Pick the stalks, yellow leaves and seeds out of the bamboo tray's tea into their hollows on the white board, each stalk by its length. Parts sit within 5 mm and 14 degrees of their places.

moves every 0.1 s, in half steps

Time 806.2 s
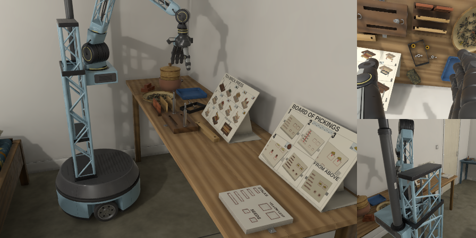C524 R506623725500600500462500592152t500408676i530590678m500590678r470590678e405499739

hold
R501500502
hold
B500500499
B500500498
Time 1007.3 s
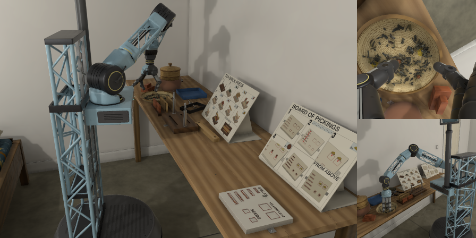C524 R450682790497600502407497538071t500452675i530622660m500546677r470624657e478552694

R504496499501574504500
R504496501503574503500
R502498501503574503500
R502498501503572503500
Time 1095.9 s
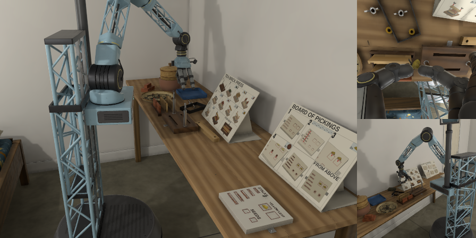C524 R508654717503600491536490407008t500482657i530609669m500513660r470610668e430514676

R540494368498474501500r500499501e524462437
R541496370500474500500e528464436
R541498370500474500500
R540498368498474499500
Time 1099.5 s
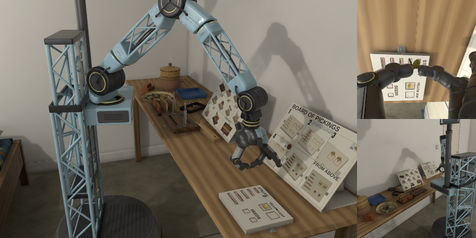C524 R572675505507600503593492536008t500482657i530609669m500513660r470609669e501530563

R539522373499482498500
R539522373499484498500
R537526380499486498500
R533530387499486496500
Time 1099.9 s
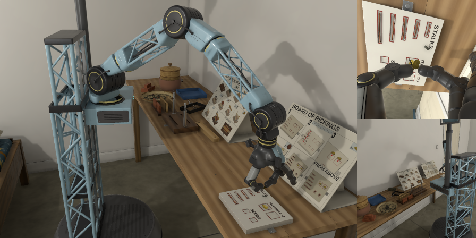C524 R580680480506600505588492547008t500482657i530609669m500513660r470609669e506546546

R528532405497488497500
R524536421498492499500
R520540445498494499500
R511546466
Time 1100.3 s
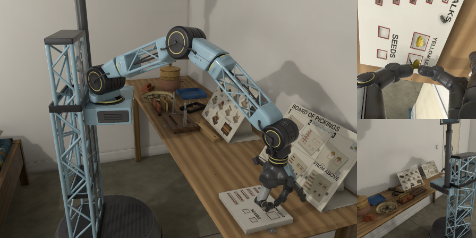C524 R585688465506600505585492552008t500482657i530609669m500513660r470609669e509562535

R504540484
R501530496
R502520499i500501500r500501499
R500514500
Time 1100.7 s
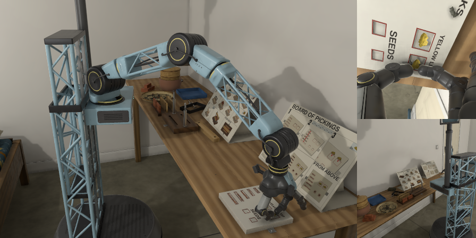C524 R585694463507600504585492552008t500482657i530610668m500513660r470609669e510568532

R500510500
hold
Ri500501499r500501500
hold
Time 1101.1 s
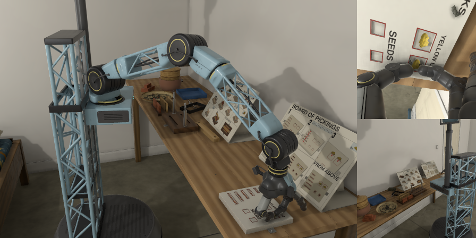C524 R585695463507600504585492552008t500482657i530610668m500513660r470611668e510568532

hold
hold
hold
hold
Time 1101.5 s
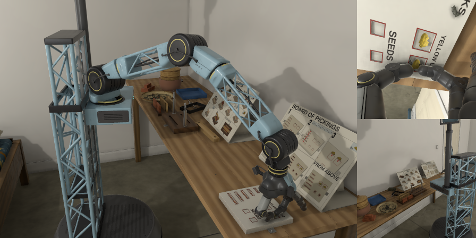C524 R585695463507600504585492552008t500482657i530611668m500513660r470610668e510568532

hold
hold
hold
hold
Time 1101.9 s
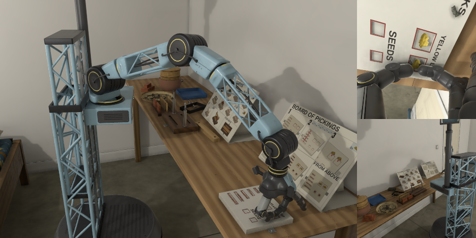C524 R585695463507600504585492552008t500482657i530611668m500513660r470610668e510568532

hold
hold
hold
Rt500501500i500501499m500498499r500502499
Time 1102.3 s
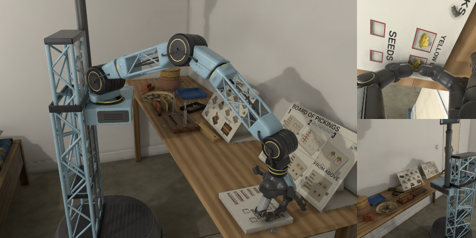C524 R585695463507600504585492552008t500482657i530611668m500513660r470611668e510568532

Rt500498500i500506496m500502499r500507495
Rt500495501i500512491m500507500r500510492
Rt500494501i500512491m500509500r500509493
Rt500494501r500508493
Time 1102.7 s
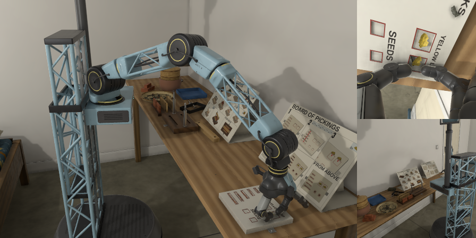C524 R585695463507600504585492552018t500478658i530623658m500520660r470621660e510568532

Rt500495501
hold
Rt500497501i500502498
Rt500497501
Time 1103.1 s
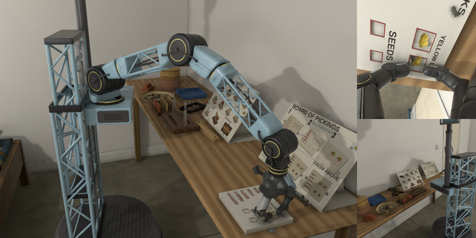C524 R585695463507600504585492552023t500475657i530623659m500522660r470624657e510568532

hold
hold
hold
Rt500499501
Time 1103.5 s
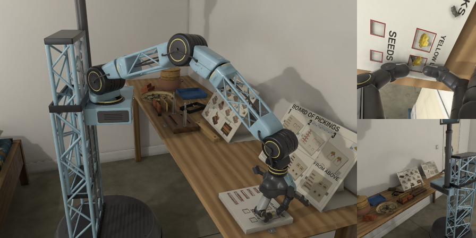C524 R585695463507600504585492552024t500475657i530623659m500522660r470624657e510568532

hold
hold
hold
Rt500500502
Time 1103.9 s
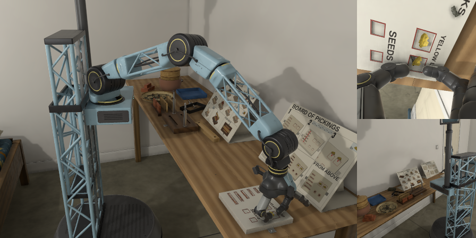C524 R585695463507600504585492552024t500475657i530623659m500522660r470624657e510568532

hold
hold
hold
hold
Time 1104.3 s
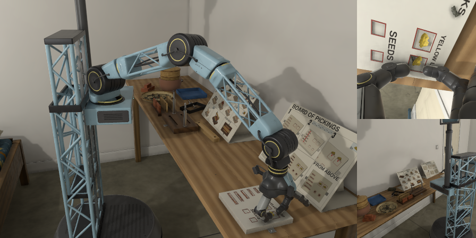C524 R585695463507600504585492552023t500476658i530623659m500522660r470624657e510568532

hold
hold
hold
hold
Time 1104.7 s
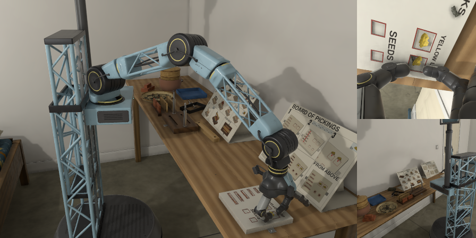C524 R585695463507600504585492552023t500476658i530623659m500522660r470624657e510568532

Rt500500501
Rt500500501
Rt500499500
R501502502t500499500
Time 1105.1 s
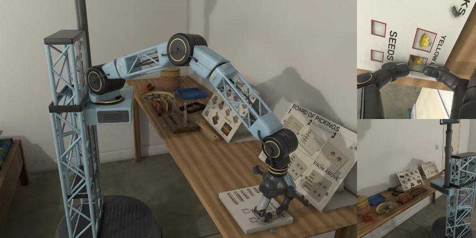C524 R585695463507600504585492552023t500476658i530623659m500522660r470624657e510568532

R501496502500512500500t500499500
R499488504501530502500t500500501
R500486506499550504500t500501500
R498490509498564507500
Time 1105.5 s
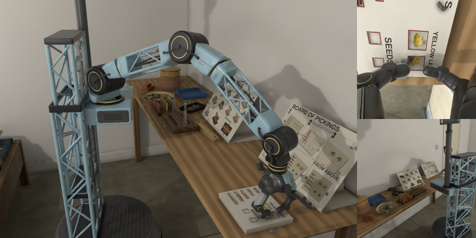C524 R585693464506600502595494529023t500476658i530623659m500522660r470624657e511567535

R496496509498570507500e529500544
R494498508500568506500
R495498505499548504500
R499498504
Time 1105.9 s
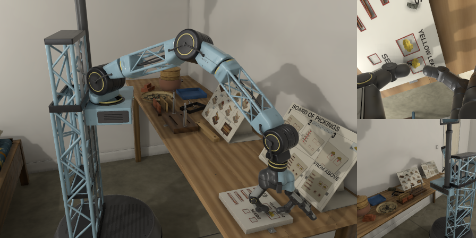C524 R584692465503600499599497489023t500476658i530623659m500522660r470624657e516567542

hold
hold
hold
hold
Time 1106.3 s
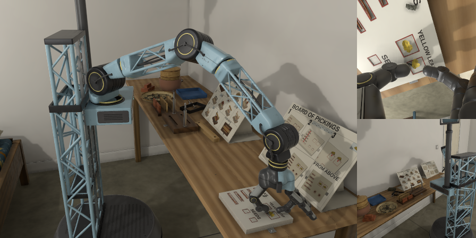C524 R584692466503600499599497489023t500476658i530623659m500522660r470624657e516567543

hold
hold
hold
hold
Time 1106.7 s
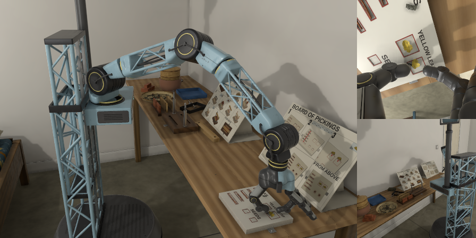C524 R584692466503600499599497489023t500476658i530623659m500522660r470624657e516567543

hold
hold
hold
hold
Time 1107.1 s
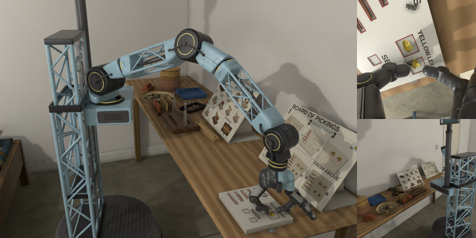C524 R584692466503600499599497489023t500476658i530623659m500522660r470624657e516567543

hold
hold
hold
hold
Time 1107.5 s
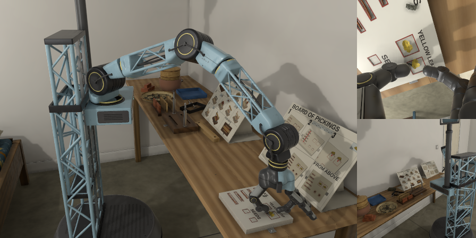C524 R584692466503600499599497489023t500476658i530623659m500522660r470624657e516567543

hold
hold
R505500511501490498500
R512500522500478494500
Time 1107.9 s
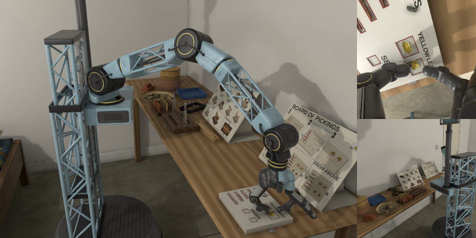C524 R585693467504600500600496494023t500476658i530623659m500522660r470624657e516566543

R518498528500472492500
R519498530500474492500
R513506523500484494500
R508512512
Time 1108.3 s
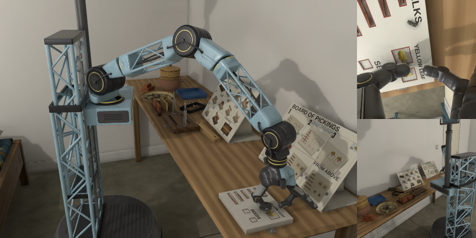C524 R588693472509600500599492509023t500476658i530623659m500522660r470624657e515563543

R503512503
R500510500
R499504496
R500502494
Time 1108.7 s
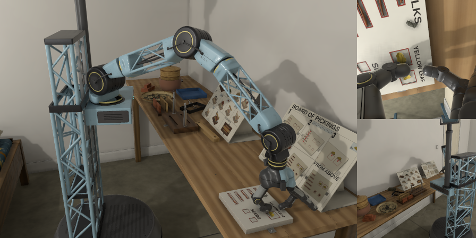C524 R588695472509600500599491509022t500476658i530623659m500522660r470624657e515564543

R500502494t500499500
R500500492
R500500492
R500500492
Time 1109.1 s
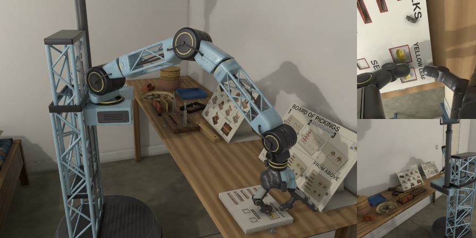C524 R588695470509600500599491508023t500476658i530623659m500522660r470624657e515565542

hold
hold
R501498502
R501492502
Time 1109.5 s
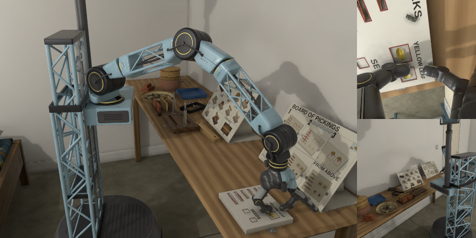C524 R588694470509600501599491508023t500476658i530623659m500522660r470624657e515565541

R497488497
R493486490500496500500
R488490480501486502500
R487496475501476502500
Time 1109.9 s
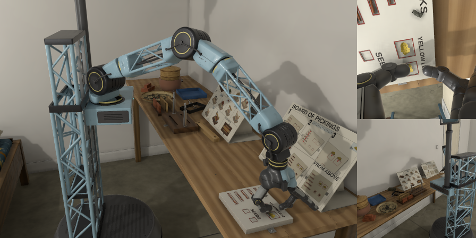C524 R586692467508600501599492515023t500476658i530623659m500522660r470624657e514564540

R485500475499476502500
R488500480499482502500
R493500491501490502500
R499500496500496500500
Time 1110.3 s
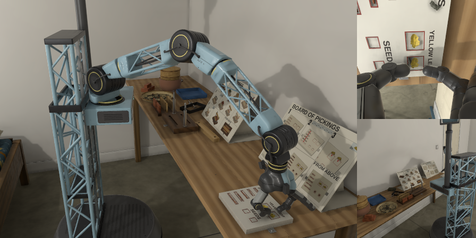C524 R584693464506600502596494526023t500476658i530623659m500522660r470624657e512566537

R500500500
hold
hold
hold
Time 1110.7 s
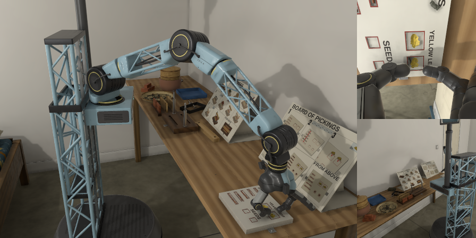C524 R584692464507600501596493526023t500476658i530623659m500522660r470624657e512566537

hold
hold
hold
hold
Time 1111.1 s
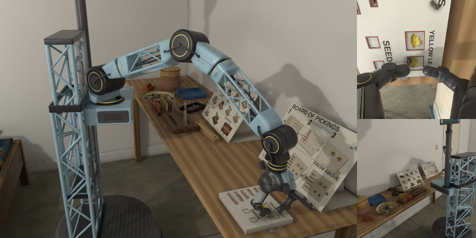C524 R584692464507600501596493526023t500476658i530623659m500522660r470624657e512566537

hold
hold
hold
hold
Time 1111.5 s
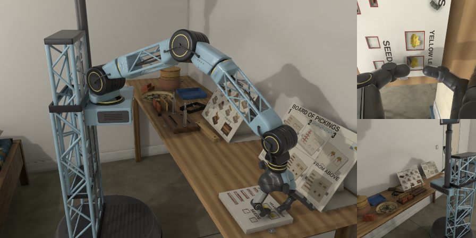C524 R584692464507600501596493526023t500476658i530623659m500522660r470624657e512566537

hold
hold
hold
hold
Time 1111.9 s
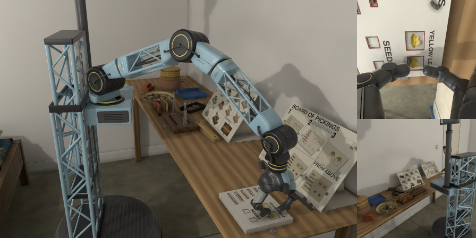C524 R584692464507600501596493526023t500476658i530623659m500522660r470624657e512566537

hold
hold
hold
R501506496501496502500
